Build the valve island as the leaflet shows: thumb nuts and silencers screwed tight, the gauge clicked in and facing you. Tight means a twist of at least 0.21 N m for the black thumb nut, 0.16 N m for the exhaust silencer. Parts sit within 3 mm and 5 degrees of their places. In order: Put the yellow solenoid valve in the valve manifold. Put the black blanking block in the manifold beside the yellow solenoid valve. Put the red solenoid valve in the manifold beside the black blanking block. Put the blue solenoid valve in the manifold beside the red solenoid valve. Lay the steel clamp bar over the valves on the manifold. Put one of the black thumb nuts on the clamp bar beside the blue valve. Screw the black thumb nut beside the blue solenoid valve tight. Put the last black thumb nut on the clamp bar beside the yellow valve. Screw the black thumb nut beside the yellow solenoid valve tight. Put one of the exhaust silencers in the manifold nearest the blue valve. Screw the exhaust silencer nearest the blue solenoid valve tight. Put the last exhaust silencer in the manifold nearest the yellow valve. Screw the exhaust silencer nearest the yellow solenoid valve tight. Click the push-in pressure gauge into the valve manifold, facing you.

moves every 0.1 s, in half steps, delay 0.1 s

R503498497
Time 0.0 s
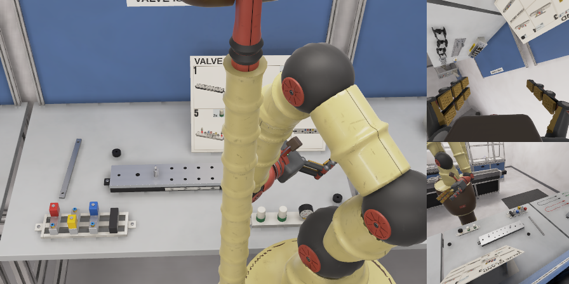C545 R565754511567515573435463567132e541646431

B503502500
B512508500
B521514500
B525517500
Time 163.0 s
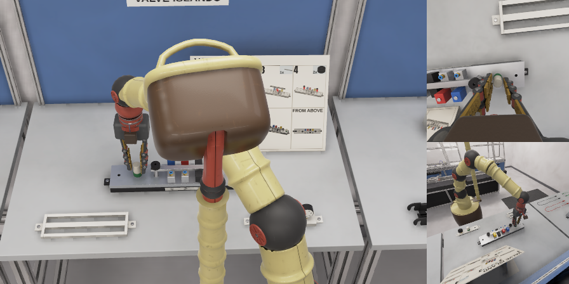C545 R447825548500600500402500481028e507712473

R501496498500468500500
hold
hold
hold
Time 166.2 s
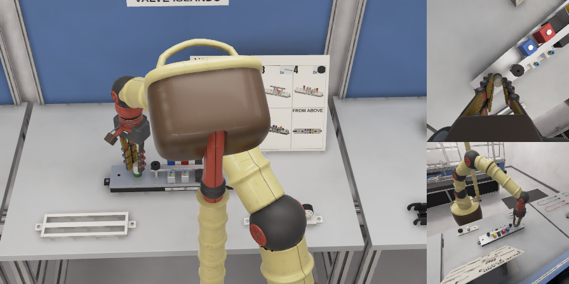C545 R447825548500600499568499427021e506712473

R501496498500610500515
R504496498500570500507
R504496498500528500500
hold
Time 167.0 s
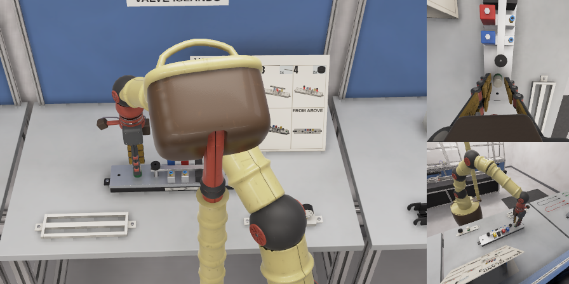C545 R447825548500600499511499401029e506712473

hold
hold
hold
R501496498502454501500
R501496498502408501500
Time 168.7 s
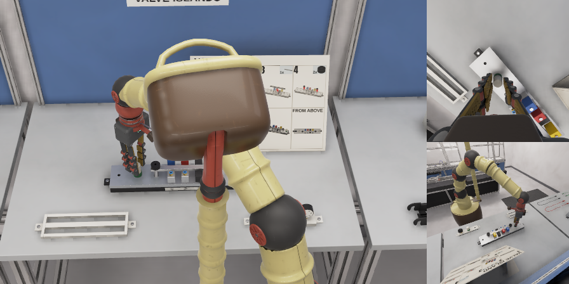C545 R447825548500600500541500591028e506712473

R501496498502384501500
R503496497502384501500
R501496498502384501500
R501496498500384500500
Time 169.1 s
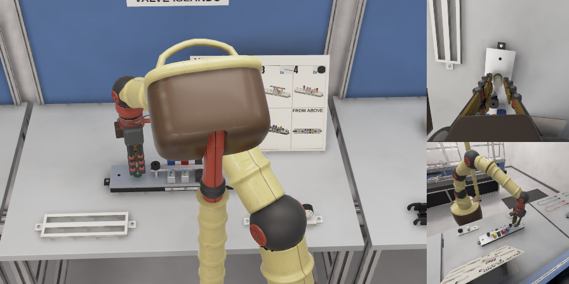C545 R447825548500600500460500592028e506712473

R501498498500382500500
R503496497500382500500
R504496498502384501500
R504496498502384501500
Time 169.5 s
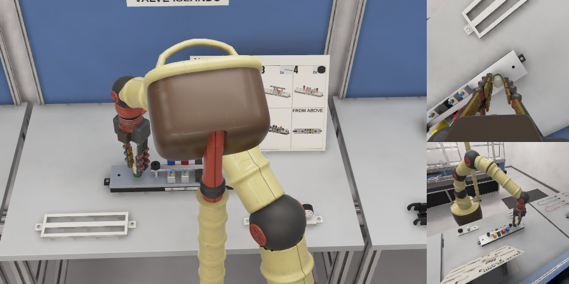C545 R447825548500600500405500532028e506712473

R503496497502384501500
R501496498500390500486
R501496498500428500500
R501496498500468500500
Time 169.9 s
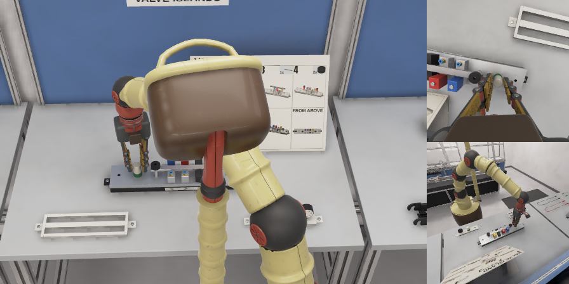C545 R447825548500600500407500462028e506712473

hold
hold
hold
R503496497500548500500
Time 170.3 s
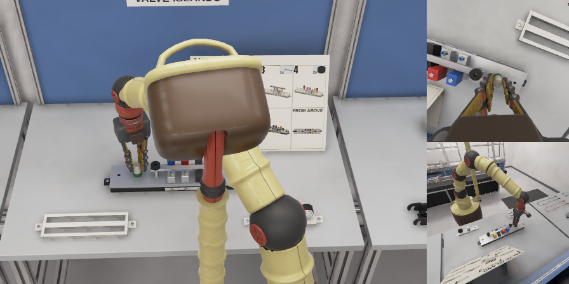C545 R447825548500600500409500459021e506712473

R503496497500598500500
R503496497500622500500
R503496497500622500500
R503496497500622500500
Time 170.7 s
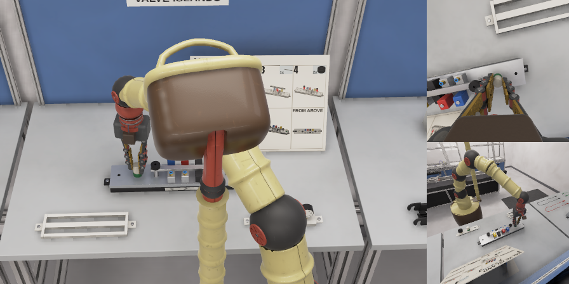C545 R447825548500600500406500534021e506712473

R503496497500622500500
R503496497500622500500
R503496497500622500500
R503496497500622500500
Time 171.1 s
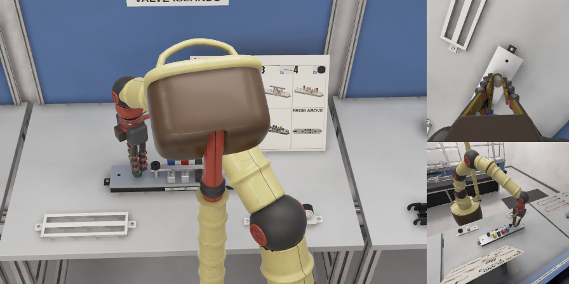C545 R447825549500600501465500594021e506712473

R503496497499622502500
R503496497499622502500
R503496497500622500500
R503496497500622500500
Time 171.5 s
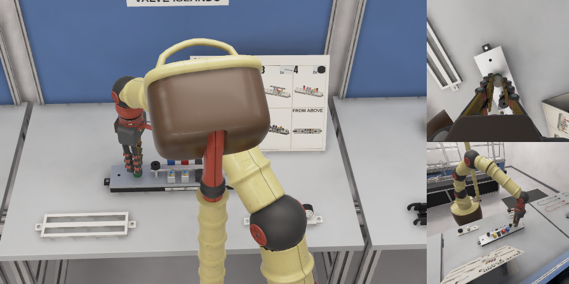C545 R447825549500600501549499587021e506712473

R503496497499624502500
R503496497499624502500
R503496497499622502500
R503496497499622502500
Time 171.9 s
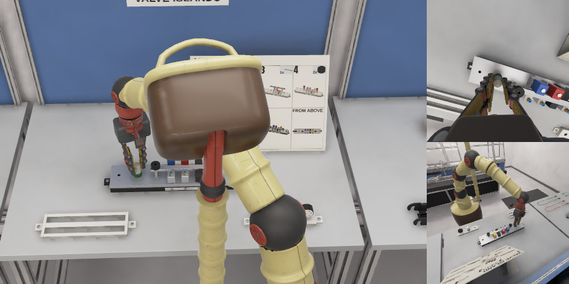C545 R447825548500600500598499518021e506712473

R501496498499622502500
R501496498499622502500
R501496498499622502500
R501496498500624500500
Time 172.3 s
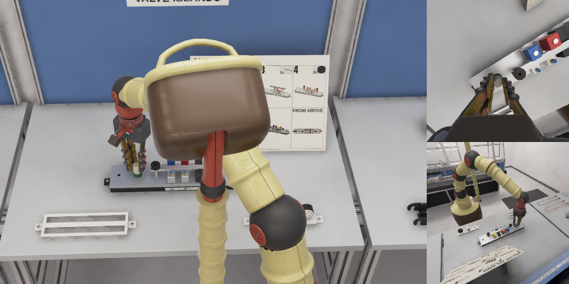C545 R447825548500600500577499437021e506712473

R501496498500624500500
R501496498500622500500
R501496498500614500500
R501496498500576500500
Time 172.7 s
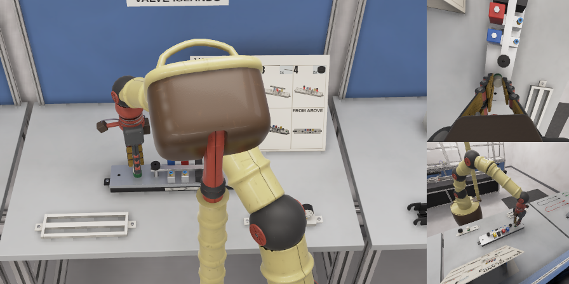C545 R447825548500600500503500400021e506712473

hold
hold
hold
R503496497502502501515
R503496497502502501507
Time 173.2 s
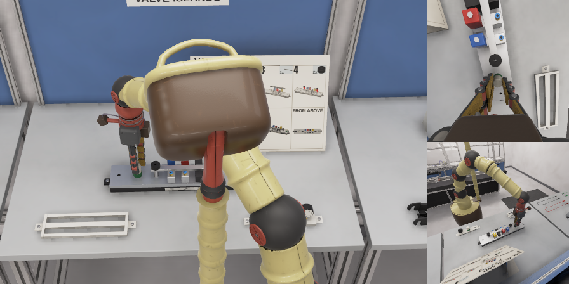C545 R447825548500600500490500400021e506712473

hold
hold
hold
R503496500500500500500
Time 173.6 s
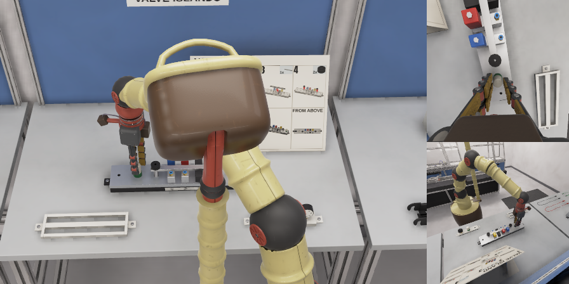C545 R447825548500600500489500401028e506712473

hold
hold
hold
R503486497
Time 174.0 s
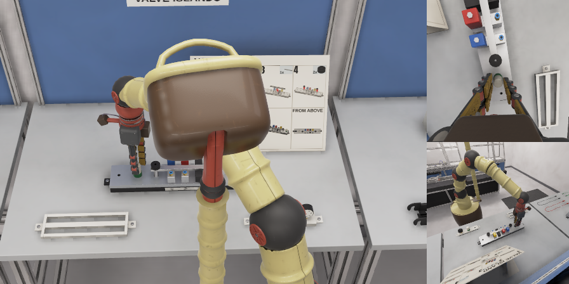C545 R447825549500600500489500401028e506712473

R503474497500498500500
R510452495503488503500
R522440492510474503510
R551446483519450505500
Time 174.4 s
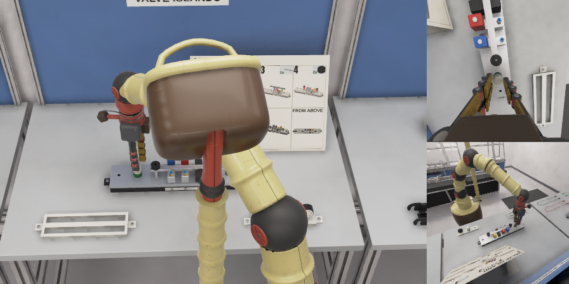C545 R448818548499600503498503400028e510708469

R581468472526428503500
R611490465530414499500
R623498463529412496500
R629502459529410490500
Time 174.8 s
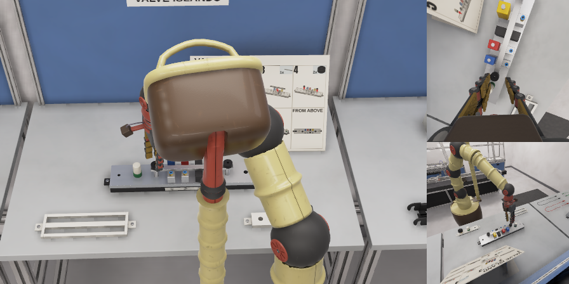C545 R468815541491598520552522417038e527697451

R630502458527412486500
R627502458522414480500
R626502460518416476500
R622502461513418475500
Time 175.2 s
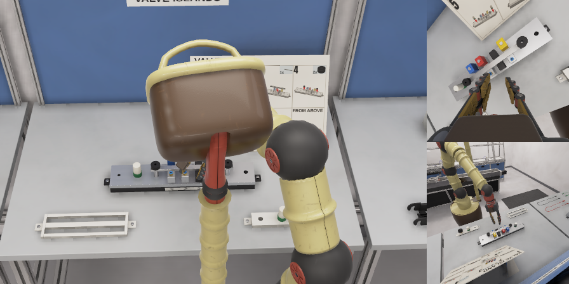C545 R494815533486595530592524467038e542692434

R620504460508420472500
R620502460503422471500
R620502460499422470500
R621502459493420471500
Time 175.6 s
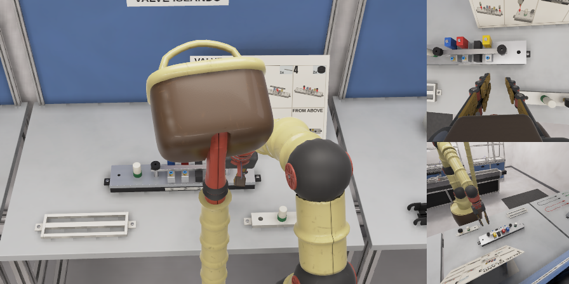C545 R519817525487596526597506523038e548691423

R624502458489416470500
R621504459483414470500
R613504462479412472500
R594506469477422478500
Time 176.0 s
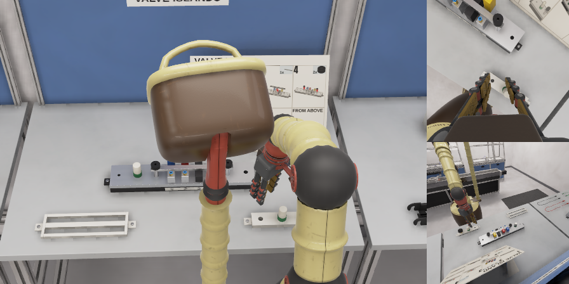C545 R543818516494599511566496575038e548691422

R564510480482442485500
R533510489488464490500
R512506495492482494500
R504502498
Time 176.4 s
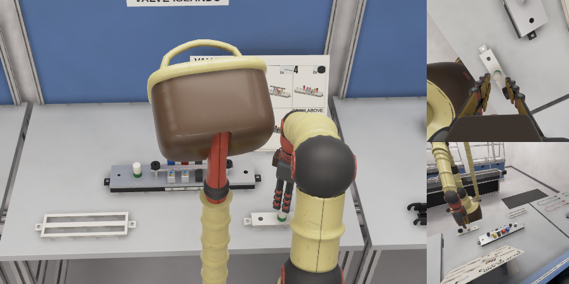C545 R551820513499600500540500592038e549691427

hold
hold
hold
R501506498
R501516498
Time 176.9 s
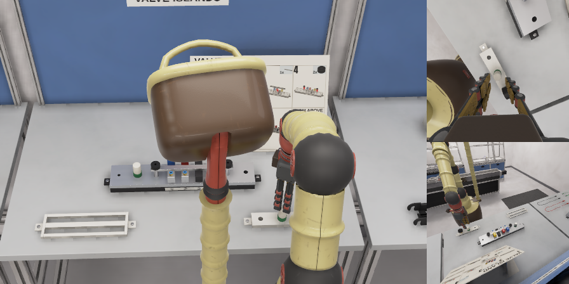C545 R552821513500600500540500592038e549691428

R501528498
R501534498
R501530496
R501522496503500500476
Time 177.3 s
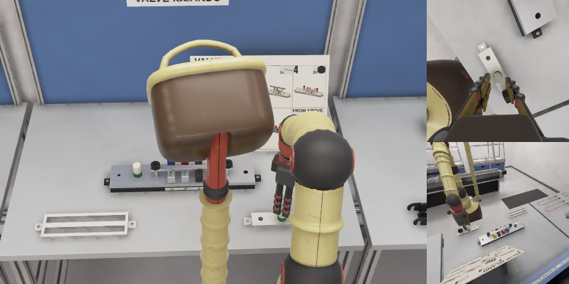C545 R552827513500600499540501592038e549692433

R501512498
R501506498
hold
hold
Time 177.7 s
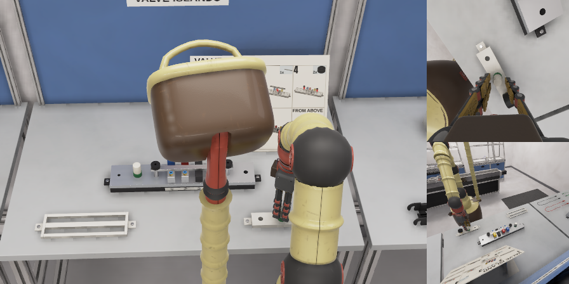C545 R551830513500600500540499592031e549693433

R501498498
hold
hold
hold
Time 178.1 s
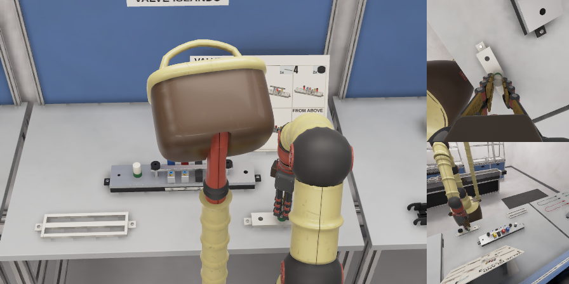C545 R551830513500600501540499592021e549693433

hold
hold
hold
R500490497
R501478498
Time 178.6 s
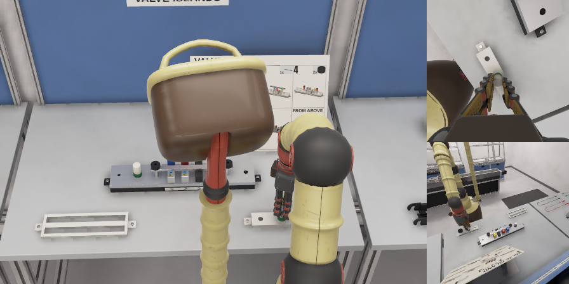C545 R551830513500600500540500592021e549693433

R497464503502490501500
R492460512506474500500
R480468533513440498500
R465480557517410496500
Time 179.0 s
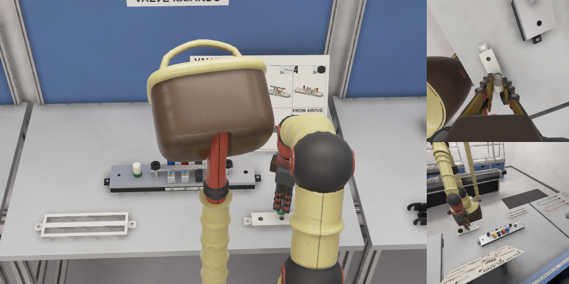C545 R549823516500600505520495598021e548692429

R451486579516390493500
R443486593513386490500
R439484597506384490500
R437486596499384489500
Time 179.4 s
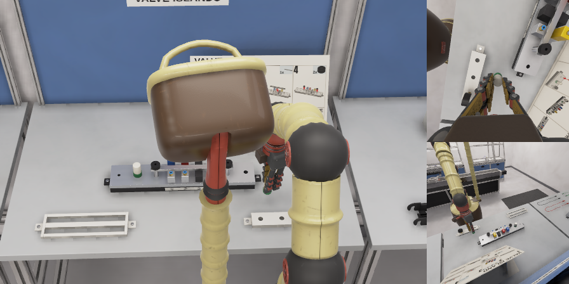C545 R538821535500599512444490582021e546693440

R442488587492384491500
R450492575486390491500
R466500553485412496500
R483508530488440498500
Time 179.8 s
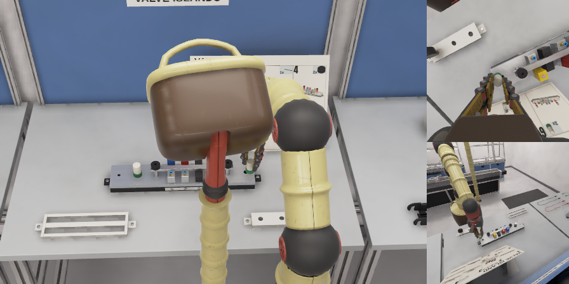C545 R528820551500600502402500521021e542697459

R495508509494468500500
R500504500
hold
hold
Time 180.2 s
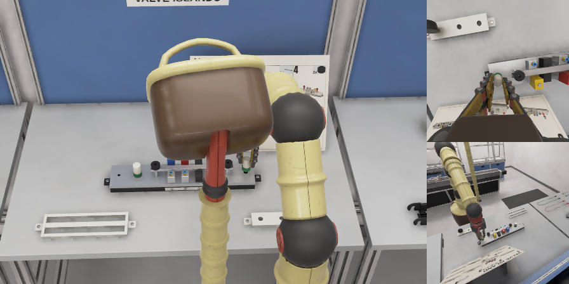C545 R527821552500600500400500507021e541699463

hold
hold
R503498497
hold
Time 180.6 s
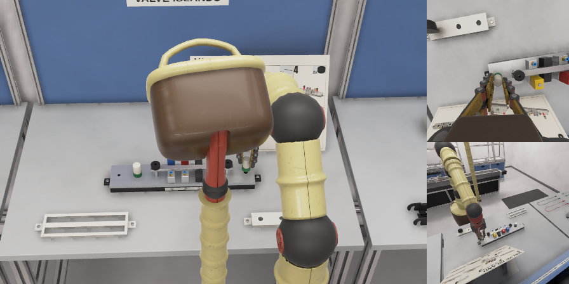C545 R527822552500600500400500507021e541699463

hold
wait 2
R503500500
R502506501502500501500
R503510500
